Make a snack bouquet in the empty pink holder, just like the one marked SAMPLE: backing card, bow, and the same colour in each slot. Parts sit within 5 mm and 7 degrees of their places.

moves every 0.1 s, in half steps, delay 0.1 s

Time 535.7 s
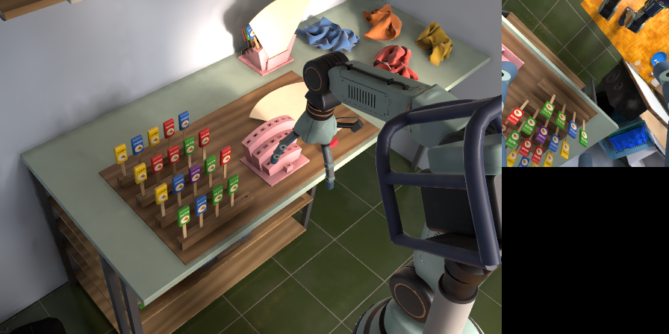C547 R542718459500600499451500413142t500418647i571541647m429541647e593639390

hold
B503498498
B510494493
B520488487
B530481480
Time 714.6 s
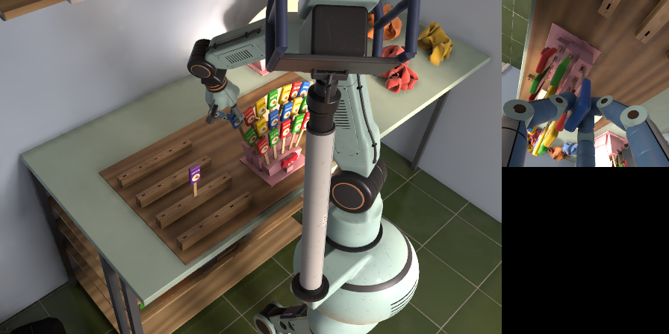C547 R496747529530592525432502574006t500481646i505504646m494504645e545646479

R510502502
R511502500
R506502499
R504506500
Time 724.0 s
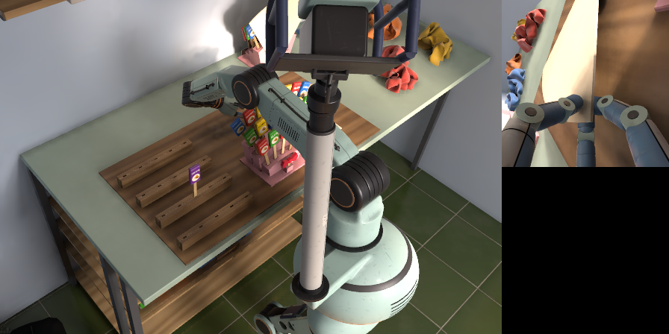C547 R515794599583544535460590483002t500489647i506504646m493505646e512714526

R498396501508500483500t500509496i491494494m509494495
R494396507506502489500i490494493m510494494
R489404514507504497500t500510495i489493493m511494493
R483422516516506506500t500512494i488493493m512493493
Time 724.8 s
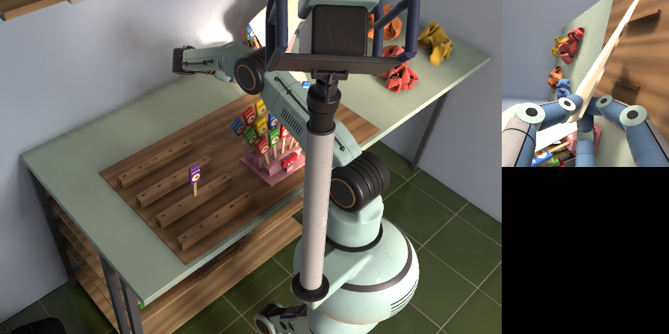C547 R510760602585537538458590506000t500489647i505503646m494503646e513699521

R484468483531508519500i483490488
R484470479529508520500t500516491i482489487m517490488
R484470474529508520500i482489486m518489486
R484470470531508519500t500517490i481488485m519489486
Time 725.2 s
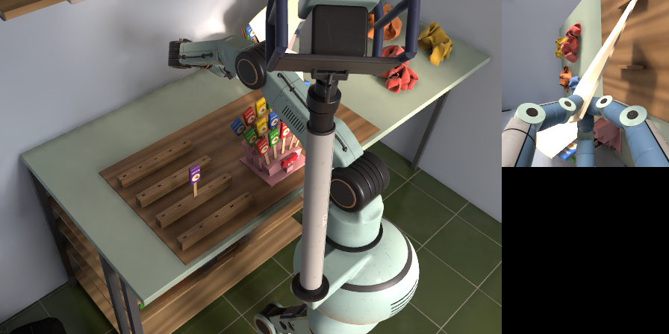C547 R506754599582540542447581526000t500489647i505504646m494504646e513693518

R483470468530508517500t500518489i480488484m520488485
R485468463529508520500t500519489i479487484m521488484
R485468456529508520500t500519488i478487483m522487483
R485470452529510520500t500520488i477486482m523487482
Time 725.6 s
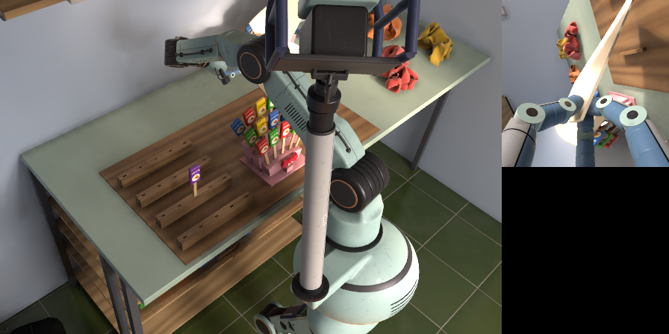C547 R503746591577542547437562548000t500490647i505503646m494503645e515681510

R484470450529510520500t500521487i477486481m524486481
R486468445529510520500i476486480
R487466436530508517500
R485466428530508517500
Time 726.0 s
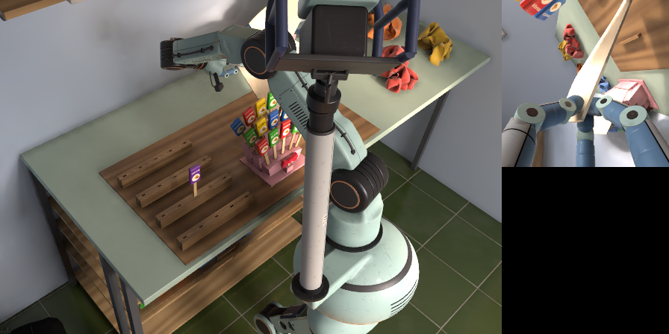C547 R499740580574543552433539563000t500490646i505503645m495503645e517672501

R486464421529510520500
R488462414528510518500
R489462406525508517500
R489466406519506513500
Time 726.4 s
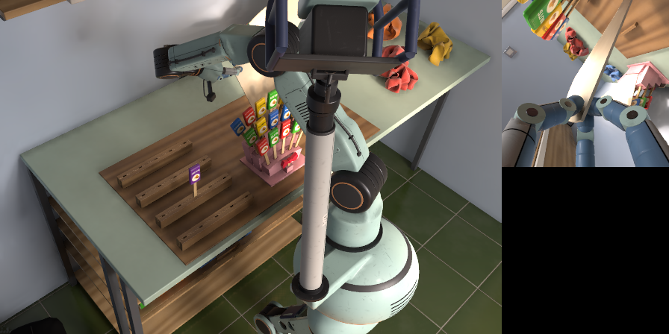C547 R497733564572541556433518572000t500490646i505503645m495503645e519664493

R491470412512506508500
R495478430506504504500
R500486452
R502494475
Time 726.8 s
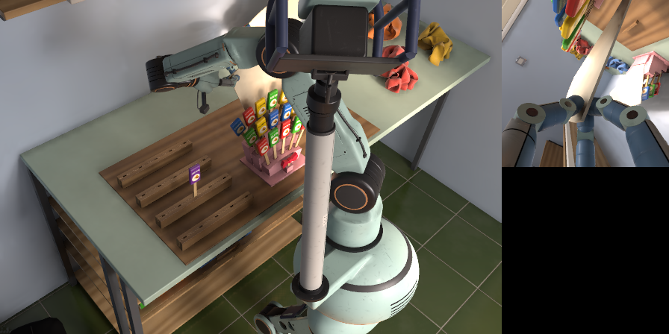C547 R495726545570541559434504575000t500490646i505503645m495503645e524657483

R502496490
hold
hold
hold
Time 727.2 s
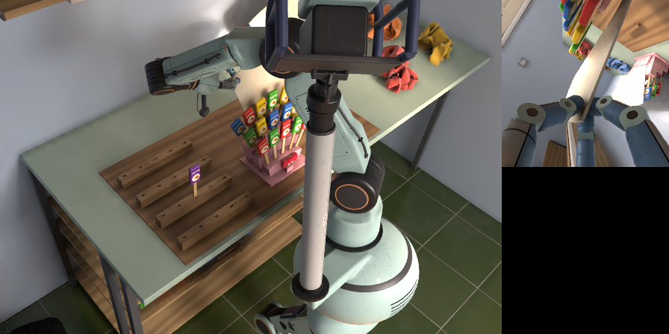C547 R496725542570541558435505575000t500490646i505503645m495503645e524657482

R509508490501500497500
R517514479502500495500
R519512478
R517508484
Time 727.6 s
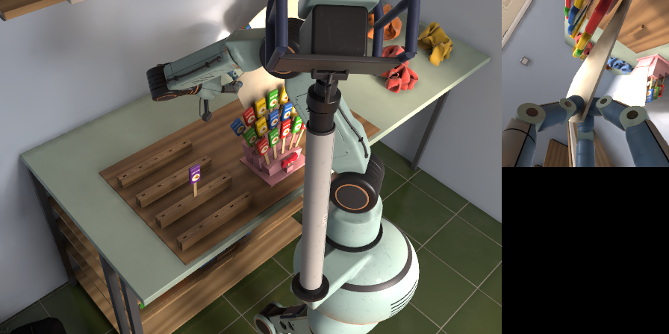C547 R498727539571538559435506575000t500490646i505503645m495503645e524656481

R509514491
R503524497
R499532498
R502532499503500501500
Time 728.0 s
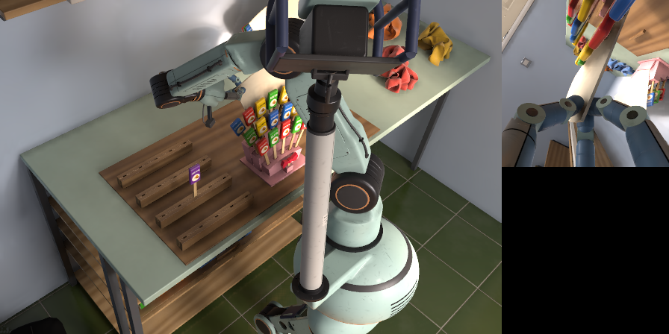C547 R500732538571538559435506576000t500490646i505503645m495503645e523657481

R506522504
R509512505
R495518494505500496500
R479532479510500489500
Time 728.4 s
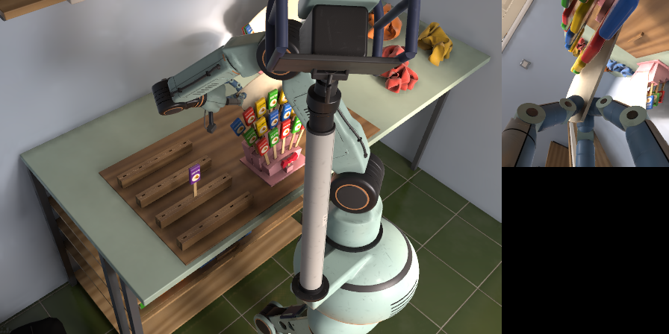C547 R500736538571537560435504576000t500490646i505503645m495503645e521659482

R473542473512500488500
R474544477511500491500
R487536486506500495500
R495530494
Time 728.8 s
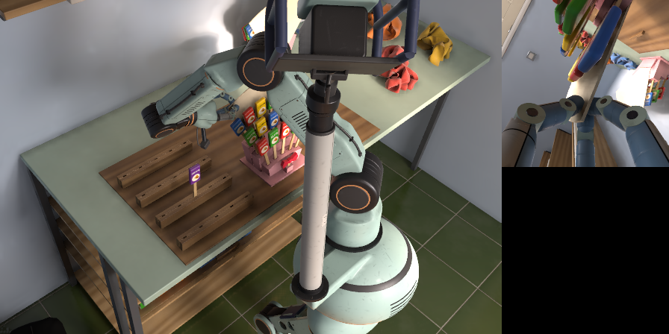C547 R495745533574527562435503576000t500490646i505503645m495503645e511667482

R499522498
R499518498
hold
Ri477486481
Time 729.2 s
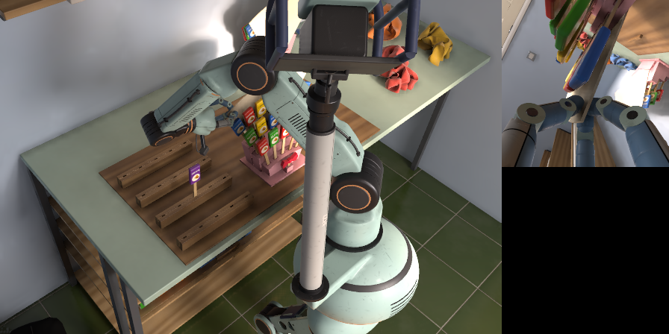C547 R495748532574527562435503576000t500490646i504503645m494503645e509669482

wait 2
Rt500511495i487492492m513493492
Rt500501500i499500500m501500500
Rt500498500i502501500m498501500
Rt500496499i504502499m497502499
Rt500491499i509504500m493504500
Rt500491499i509504500m493504500
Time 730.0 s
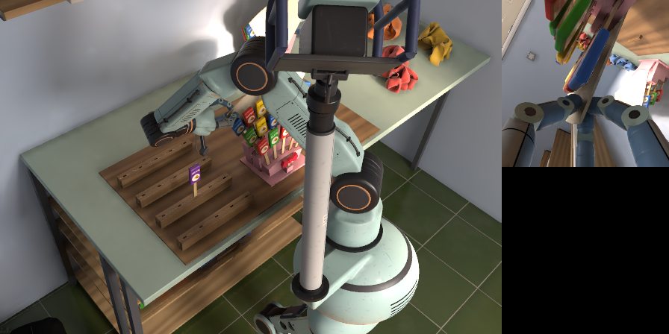C547 R495748533574527562435503576006t500486646i507505645m491505645e509669482

Rt500496500i507504501m494504501
R500500500i504502501m496502501
hold
hold
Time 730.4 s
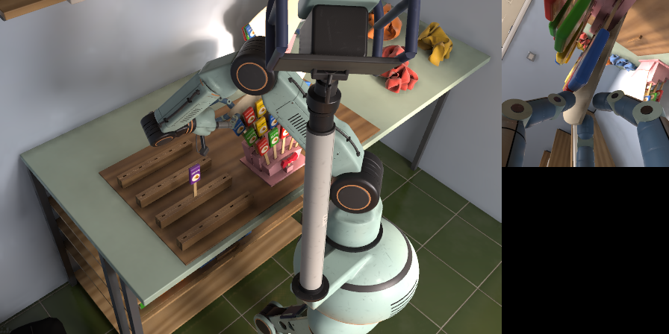C547 R495748533574527562435503576021t500481646i516509646m484509647e509669482

hold
R489480490499500503500t500494500i506503500m494504500
R476458480496500506500t500482500i517509500m484509500
R472438475489500514500t500475500i522513500m478513500
R475426478481500522500t500481500
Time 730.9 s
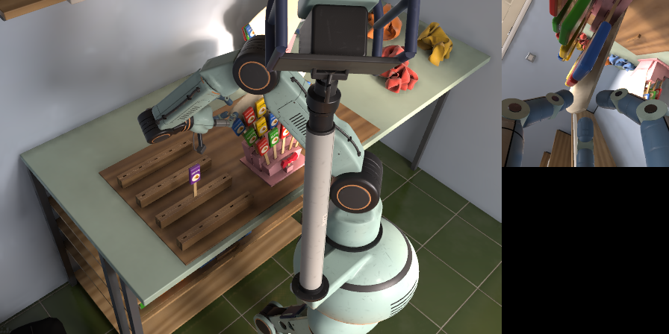C547 R492743530573531562435503576043t500469647i525514647m475514647e513664479

R481422482478502525500
R482428484478502525500
R485444487481500522500
R490460491487500515500i501500500
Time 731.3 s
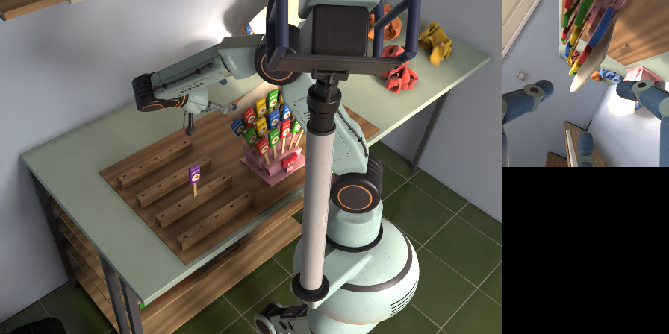C547 R487727526565553554435503576074t500455646i538523647m461522647e524655477

R494478496
R497494499499500503500
hold
hold
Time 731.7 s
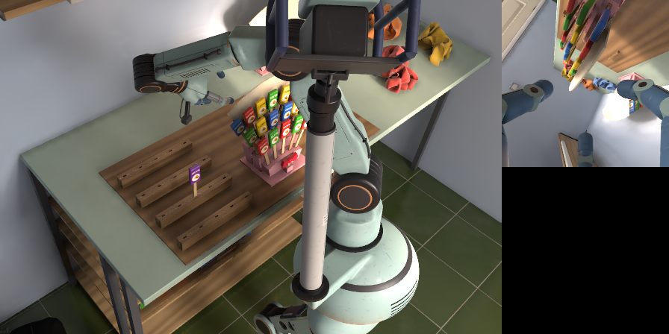C547 R486724525562558552434502575074t500455646i539522647m461523647e526654476

hold
hold
hold
hold
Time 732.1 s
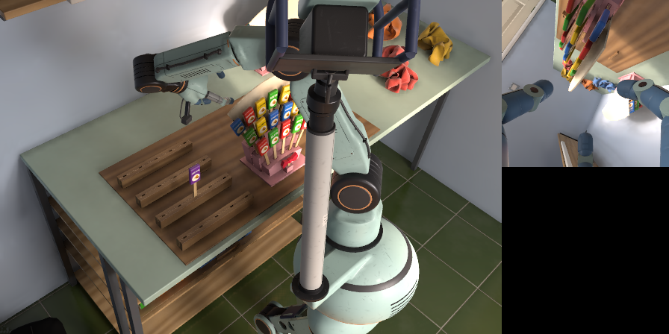C547 R486724525562558552434502575074t500455646i539522647m461523647e526654476

hold
hold
hold
hold
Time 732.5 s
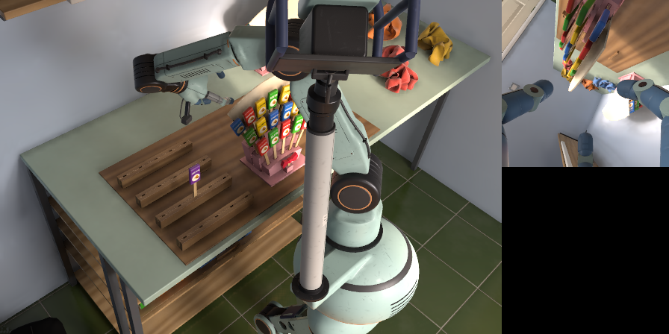C547 R486724525562558552434502575074t500455646i539522647m461523647e526654476

done
